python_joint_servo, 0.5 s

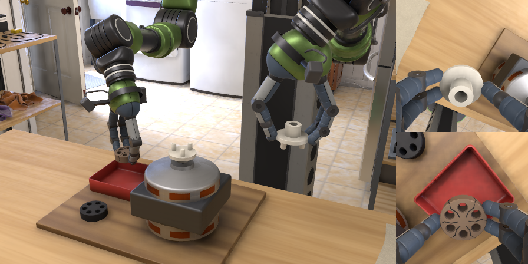R joints -12 17 86 30 -76 131, 594 -59 96, -1 0 -100, -49 -87 0, 45, tips 0 -31 145, 12 31 147, -12 30 147. L joints 16 29 92 40 -105 120, 624 304 236, 0 0 -100, 50 -87 0, 42, tips 0 30 145, 12 -29 147, -12 -29 147. Torso joints 747. Base. Camera 1234 519 504, -78 -49 -39, -54 84 1
right.servo_j([-0.207, 0.297, 1.499, 0.523, -1.328, 2.286])
right.gripper.move(0.045)
right.move_thumb(0.000, -0.031, 0.145)
right.move_index(0.012, 0.031, 0.147)
right.move_middle(-0.012, 0.030, 0.147)
left.servo_j([0.278, 0.499, 1.611, 0.702, -1.833, 2.101])
left.gripper.move(0.042)
left.move_thumb(0.000, 0.030, 0.145)
left.move_index(0.012, -0.029, 0.147)
left.move_middle(-0.012, -0.029, 0.147)
torso.move(0.747)
base.move(0.000, 0.000, 0.000)

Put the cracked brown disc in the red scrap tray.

right.servo_j([-0.206, 0.289, 1.461, 0.522, -1.279, 2.270])
right.gripper.move(0.030)
right.move_thumb(0.000, -0.023, 0.144)
right.move_index(0.012, 0.024, 0.146)
right.move_middle(-0.012, 0.025, 0.145)
left.gripper.move(0.027)
left.move_thumb(0.000, 0.022, 0.144)
left.move_index(0.012, -0.023, 0.145)
left.move_middle(-0.012, -0.022, 0.145)
